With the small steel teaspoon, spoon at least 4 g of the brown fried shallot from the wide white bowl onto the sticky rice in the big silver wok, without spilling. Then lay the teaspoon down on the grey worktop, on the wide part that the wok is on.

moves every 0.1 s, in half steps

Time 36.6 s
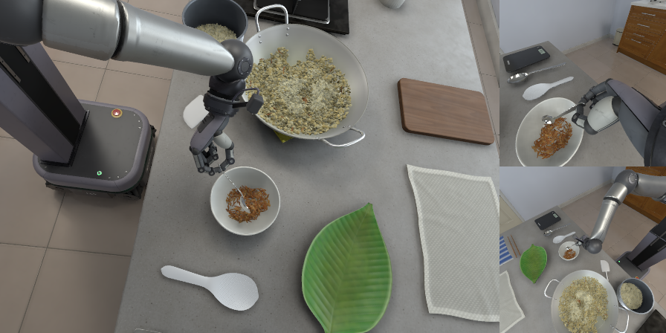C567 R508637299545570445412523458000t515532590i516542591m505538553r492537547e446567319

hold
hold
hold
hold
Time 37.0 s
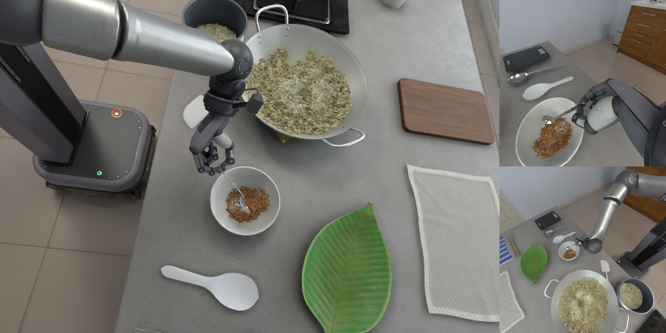C567 R508637299545570445412523458000t515532590i516542591m505538553r492537547e446567319

hold
hold
hold
hold
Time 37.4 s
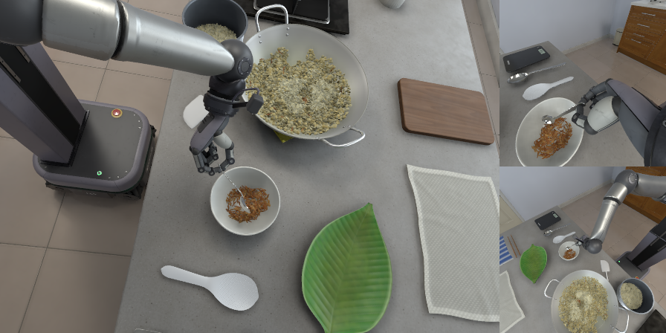C567 R508637299545570445412523458000t515532590i516542591m505538553r492537547e446567319

hold
hold
hold
hold
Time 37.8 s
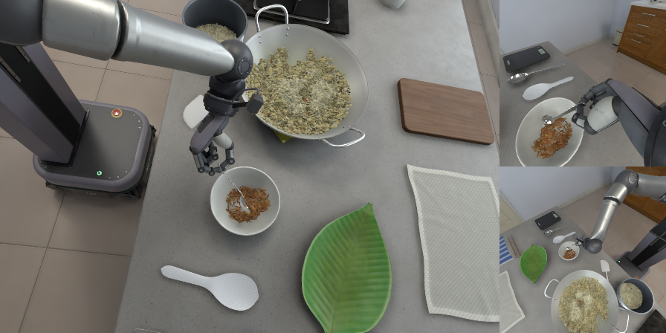C567 R508637299545570445412523458000t515532590i516542591m505538553r492537547e446567319

hold
hold
hold
hold
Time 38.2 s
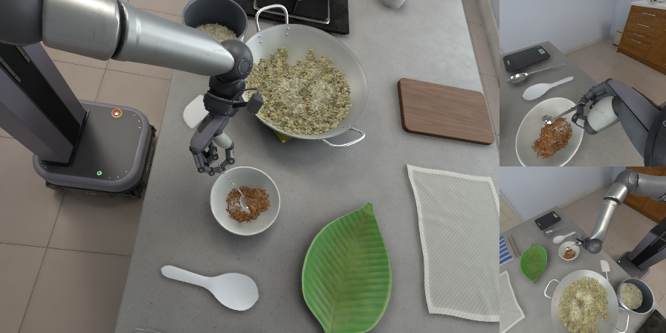C567 R508637299545570445412523458000t515532590i516542591m505538553r492537547e446567319

hold
R478514506486494512500
R460532509475490521500
R453552509470490526500
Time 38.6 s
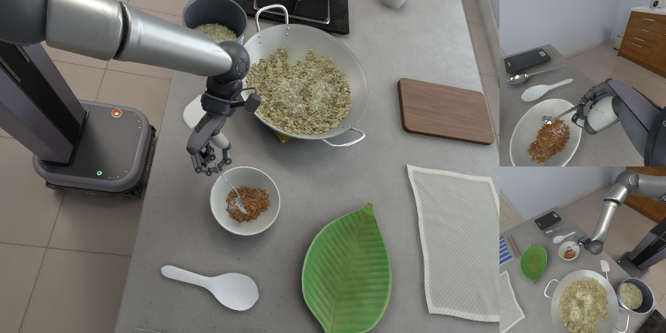C567 R505639300543569442412517455000t515532590i516542591m505538553r492537547e447568320

R462560510476492519500
R489556514488500508500
R517546521500508496500
R538532528506514486500
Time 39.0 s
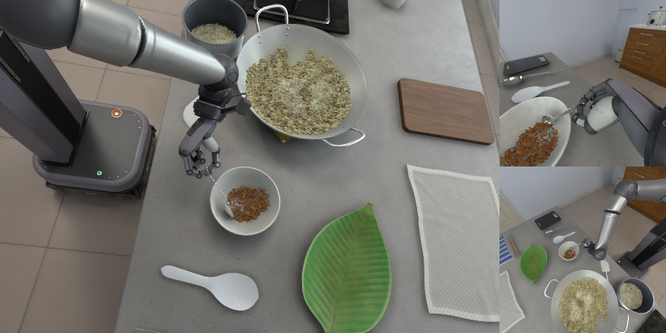C567 R502648301539566436412506452000t515532590i516542591m505538553r492537547e451574324

R549524536509514478500
R550514538512512474500
R546506535515510471500
R533500526522508463500
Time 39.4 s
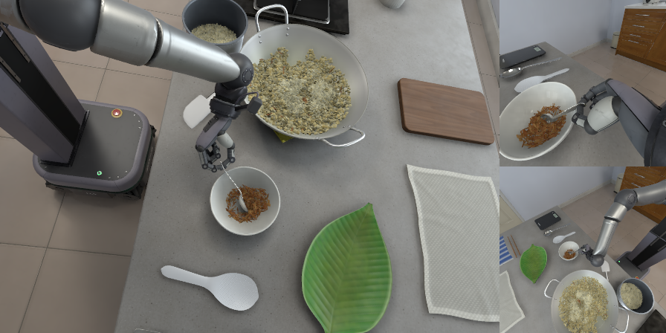C567 R510651307543565437411520460000t515532590i516542591m505538553r492537547e454579329

R520500517528506453500
R506500508534504443500
R496500502537502439500
R493500499542500440500
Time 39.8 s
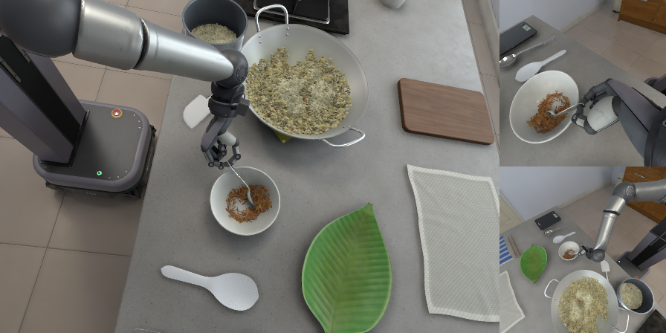C567 R513652308559560446420551469000t516532591i516542591m505538553r492537547e449575321

R492498497545502442500
R493496499549506445500e425496410
R496494500550508447500
R491496500544510440500
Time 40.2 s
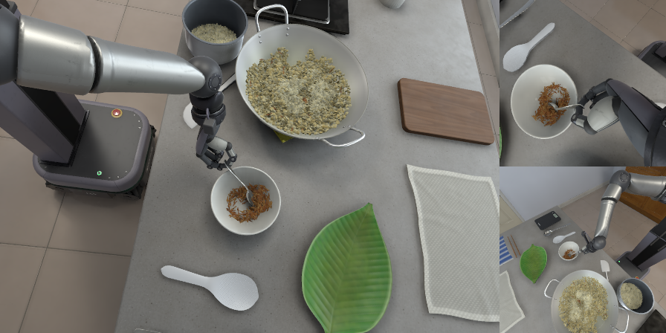C567 R513652308574553458437576485000t516531591i516542591m505538553r492537547e438572306

R487496500535510436500
R480500501528510430500
R481502503525510428500
R484498503519510430500
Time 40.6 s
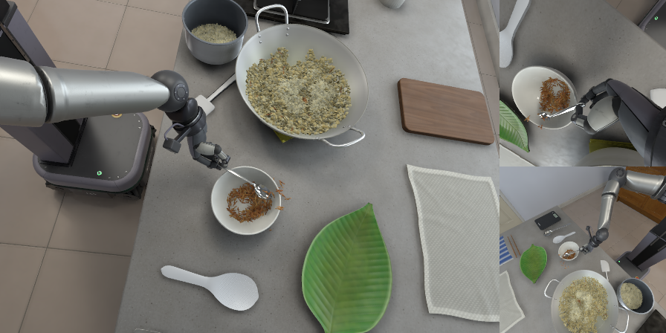C567 R511651308588528462472596506000t516532591i516542591m505537553r492537547e426576296

R488492503515508435500
R490482498505504446500
R489476496498502459500
R493478495496500473500
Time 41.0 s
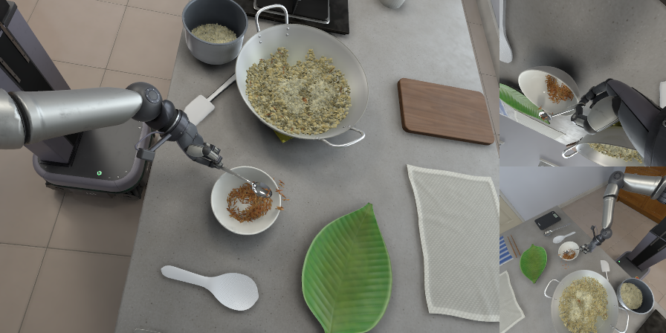C567 R509649307591502459504599512000t516532591i516542591m505538553r492537547e418583291

R495486498
hold
hold
hold
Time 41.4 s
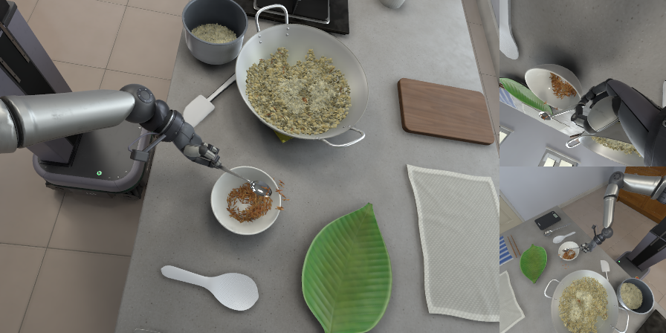C567 R509647307591496459510599511000t516532591i516542591m505538553r492537547e417584290

hold
hold
hold
R500500500
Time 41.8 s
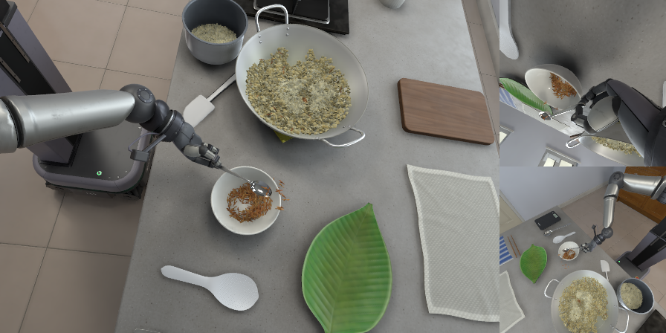C567 R509647307591496460510599511000t516532591i516542591m505538553r492537547e417584290

hold
Rt502515491i503486489
hold
hold
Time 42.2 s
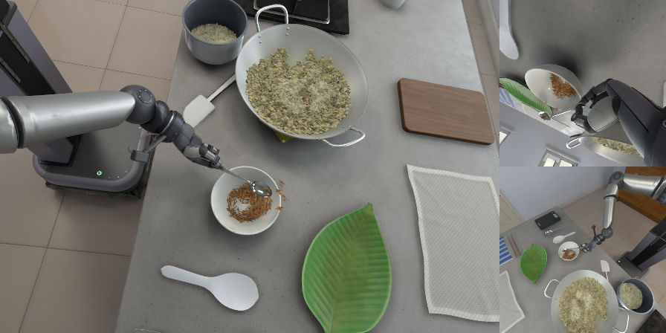C567 R509647307591496460510599511000t516532591i516542591m505537553r492537547e417584290

hold
hold
R503488516498496501500
R508478530497494504500
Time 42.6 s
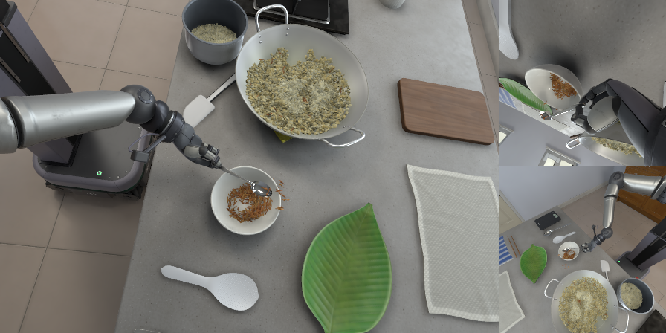C567 R509647307591496460509599511000t516532591i516542591m505537553r492537547e417584290

R512464548494488505500
R514454560493486508500
R516450565493482508500
R517450572493482508500
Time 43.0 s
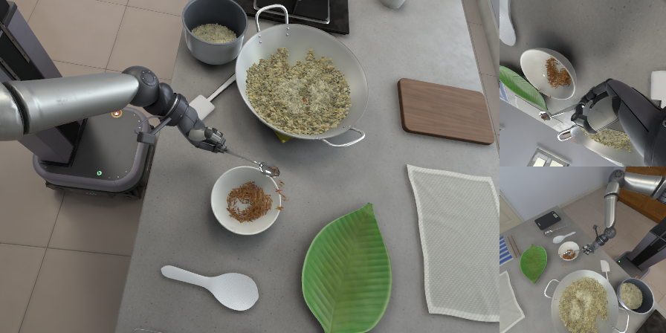C567 R511642314594498465506599509000t516532591i516542591m505537553r492537547e420581292

R521460579495480507500
R523468587494478505500
R528476593494476505500
R529482595492476506500
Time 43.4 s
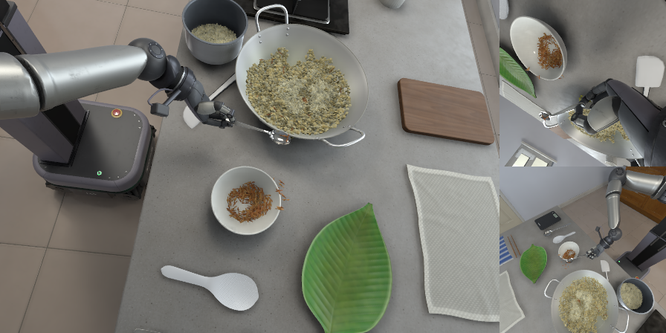C567 R515635329598501478501600505000t516532591i516542591m505537553r492537547e426576296

R530484597493476508500t501515490i503487489
R529486595492476511500
R526486590489476519500
R526486581483478528500
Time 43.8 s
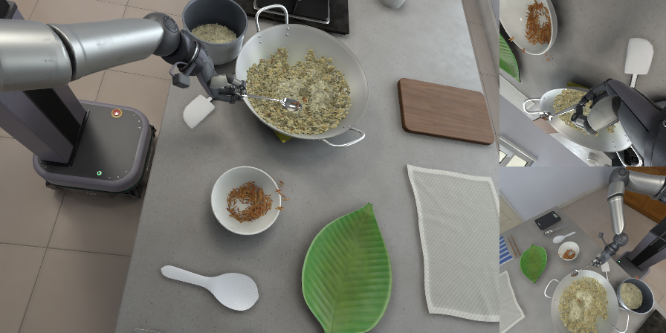C567 R519633343599504489496600501000t516532591i516542591m505537553r492537547e435572303

R526488572475478541500
R528486566469478551500e554446587
R526488558465478555500
R524488549460476555500
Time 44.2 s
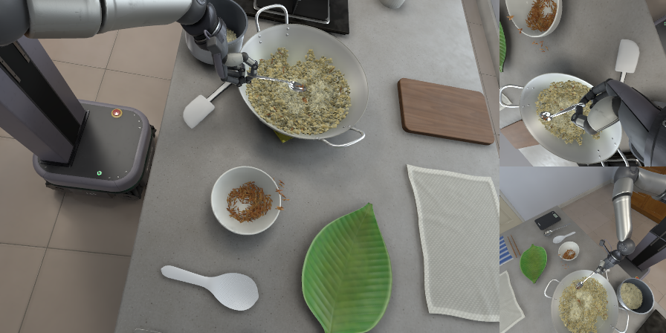C567 R524632354597526499474596486000t516532591i516542591m505537553r492537547e443563316

R519488531455472549500
R516490514450468544500
R515490504446466540500
R513490500444464536500
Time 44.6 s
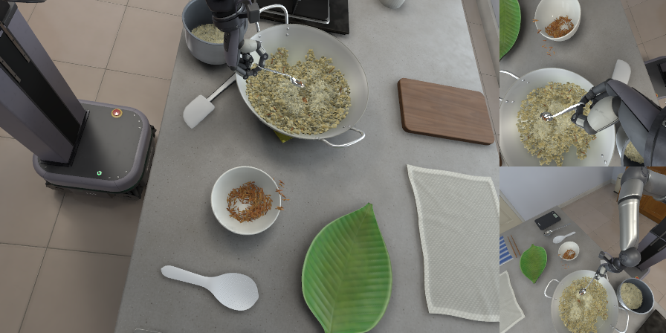C567 R527631358585553503454576454000t516532591i516542591m505537553r492537547e449561328

R516490501444464536500
R518492505444464536500
R519494506444464536500
R519494511445464534500
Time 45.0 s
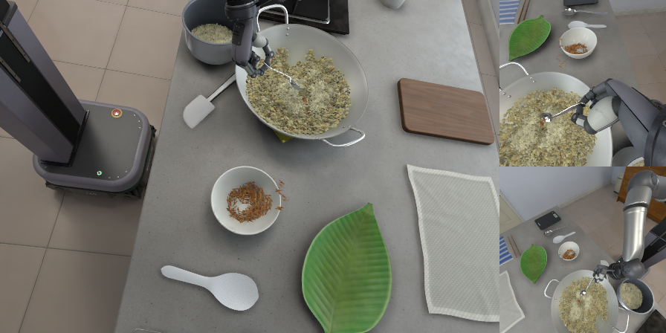C567 R530631358572570500454547425000t516532591i516542591m505537553r492537547e453562339

R519492511454470529500
R515490508465476524500
R508484503476484519500
R501476493486494512500
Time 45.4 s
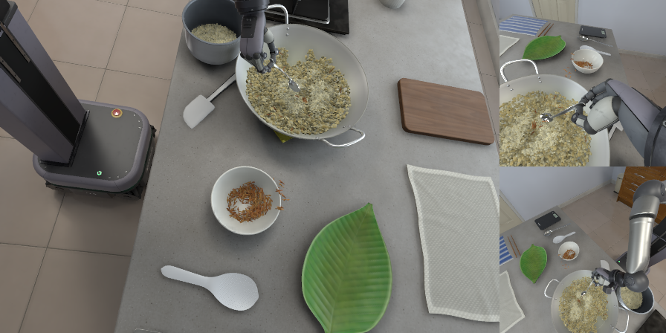C567 R533630359561579493461522410000t516532591i516542591m505537553r492537547e456565348

R485460469492508506500
R470444443497524499500
R456436419499536494500
R448440403500542491500
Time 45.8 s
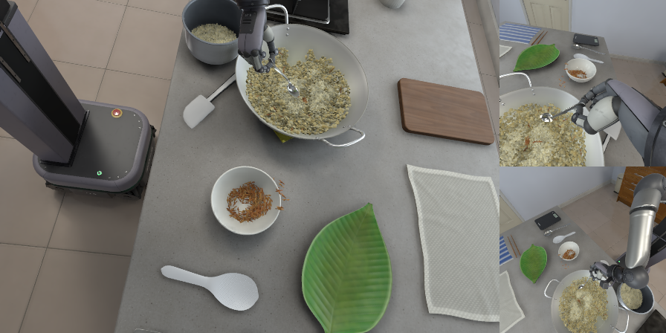C567 R530624354558580487455518412000t516532591i516542591m505537553r492537547e454560345

R445460391500546491500
R444480385498546492500
R444498381496546493500
R446508380496546493500
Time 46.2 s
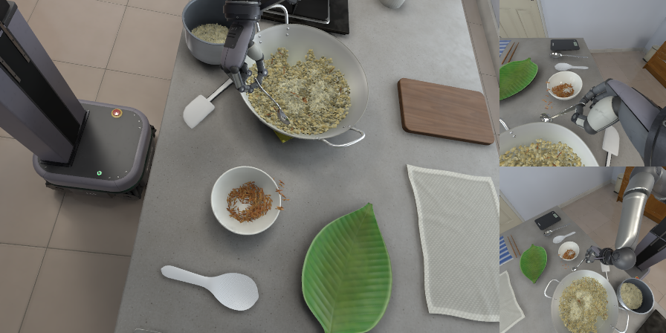C567 R521618333557577470434521428000t516532591i516542591m505537553r492537547e449556334

R449526382496544493500
R454544387496542493500
R456568392496538495500
R462582399496536495500
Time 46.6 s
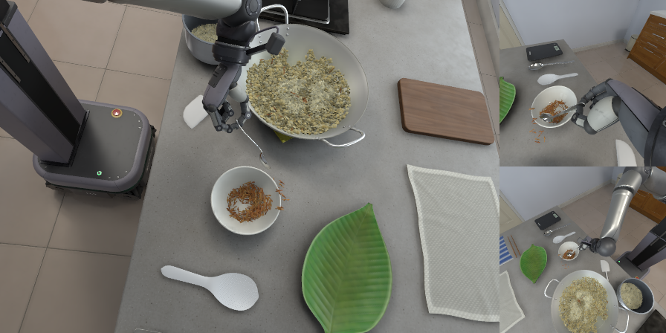C567 R513624314551574456420523445000t516532591i516542591m505537553r492537547e446558325

R466582412496530497500
R472570429496524497500
R481544456497516499500
R489522478
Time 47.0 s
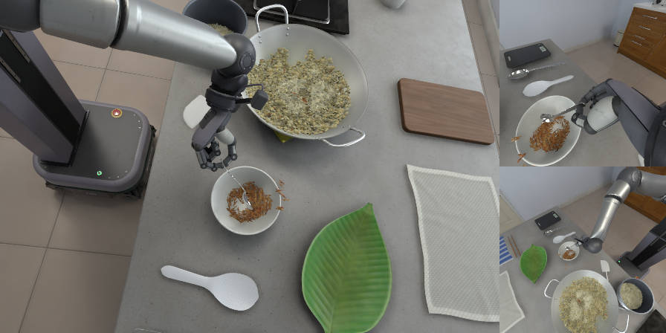C567 R508636300545573448413523457000t516532591i516542591m505537553r492537547e447565321

hold
hold
hold
hold
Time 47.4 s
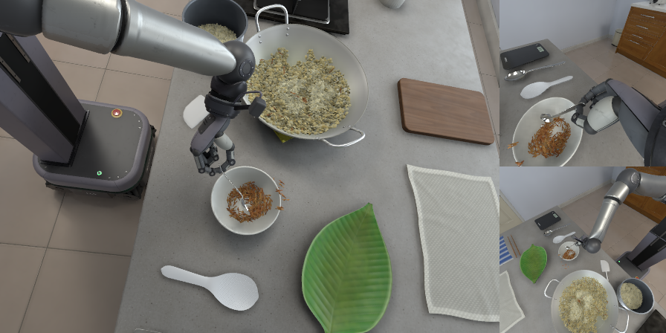C567 R508637299544573447412523458000t516532591i516542591m505537553r492537547e447566321

hold
R497496504
hold
hold
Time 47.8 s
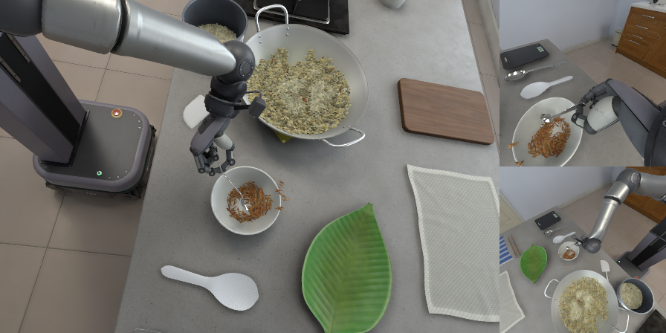C567 R508637299544573447412523458000t516532591i516542591m505537553r492537547e447566321

hold
hold
hold
hold
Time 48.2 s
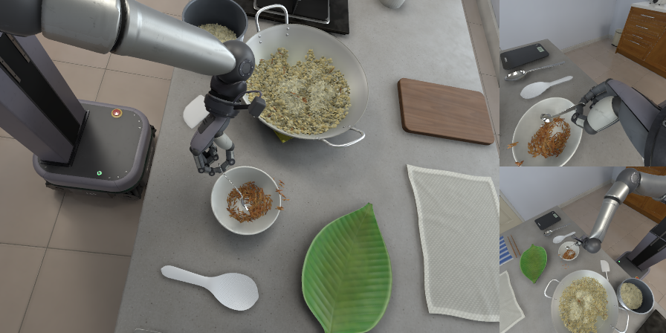C567 R508637299544573447412523458000t516532591i516542591m505537553r492537547e447566321

Rt500515490
hold
hold
hold
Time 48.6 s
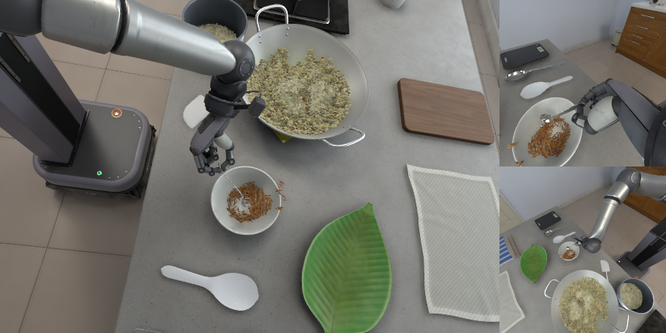C567 R508637299544573447412523458000t515532591i516542591m505537553r492537547e447566321

hold
hold
hold
hold
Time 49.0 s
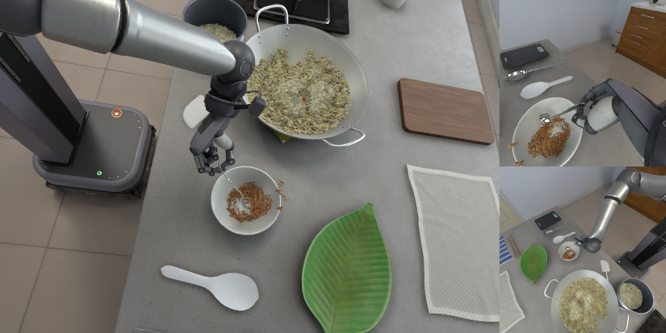C567 R508637299544573447412523458000t515532591i516542591m505537553r492537547e447566321

hold
hold
hold
hold
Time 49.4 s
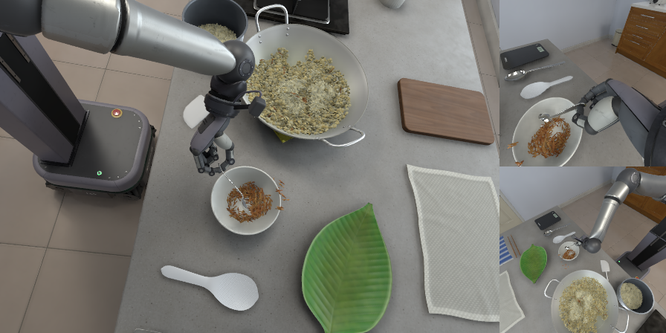C567 R508637299544573447412523458000t514532590i516542591m505537553r492537547e447566321

hold
Ri503487490
Rt502510494i502491494m500501499
Rt501506496i501494496
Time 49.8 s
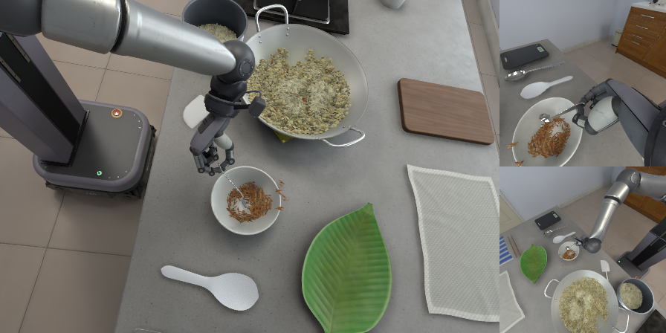C567 R508637299544573447412523458000t514532590i516542591m505538553r492537547e447566321

hold
Rt501507496
hold
hold
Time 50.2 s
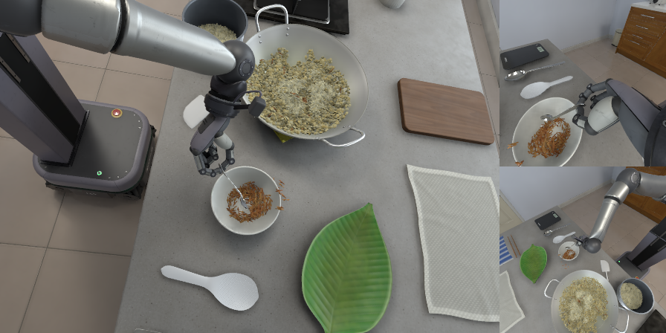C567 R508637299544573447412523458000t513532590i518542591m505538552r492537547e447566321

hold
hold
Rt502508496i499494496
Rt502508495
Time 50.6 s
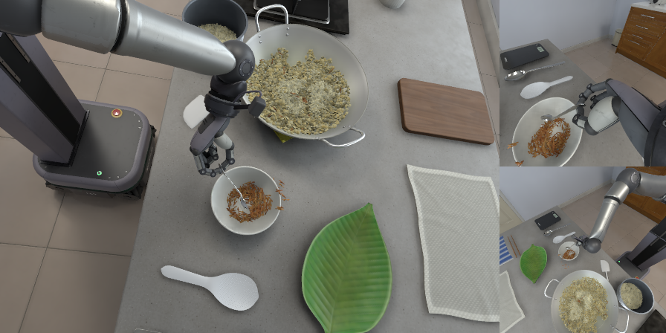C567 R508637299544573447412523458000t513532590i518542591m505538552r492537547e447566321

Rt503509495i500493495
hold
Rt502507496i501494496
hold
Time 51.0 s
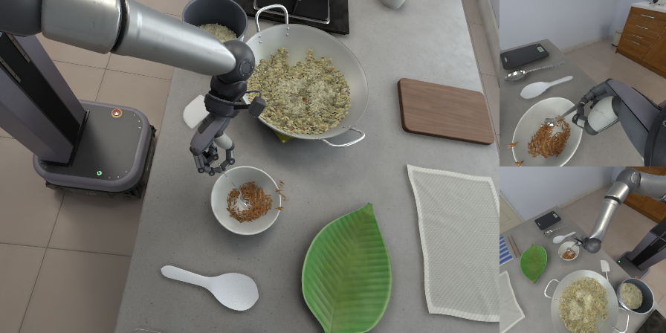C567 R508637299544573447412523458000t514532590i516542591m505538552r492537547e447566321

hold
hold
hold
hold
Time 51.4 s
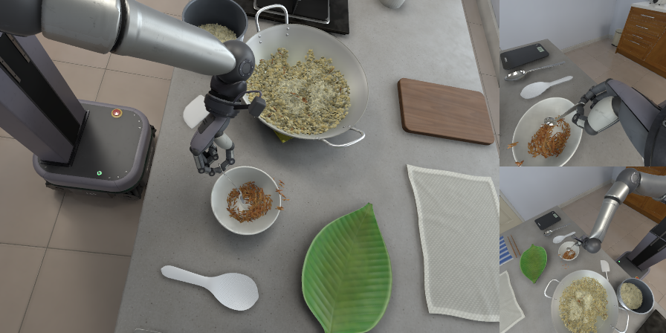C567 R508637299544573447412523458000t514532590i517542591m505538552r492537547e447566321

hold
hold
hold
hold
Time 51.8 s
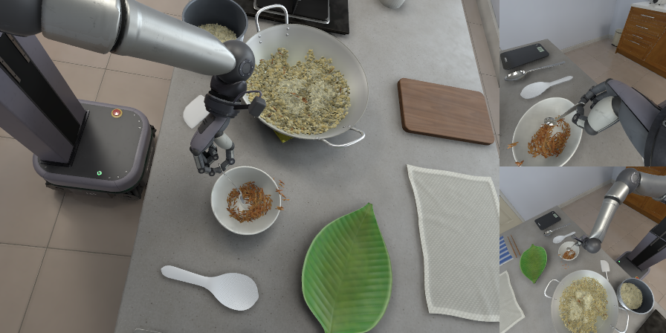C567 R508637299544573447412523458000t514532590i517542591m505538552r492537547e447566321

hold
hold
hold
hold
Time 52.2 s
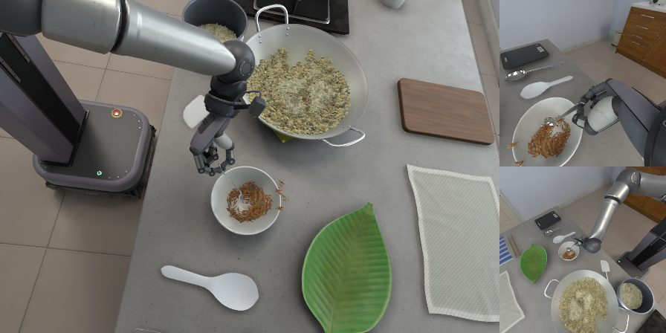C567 R508637299544573447412523458000t514532590i517542591m505538552r492537547e447566321

hold
hold
hold
hold
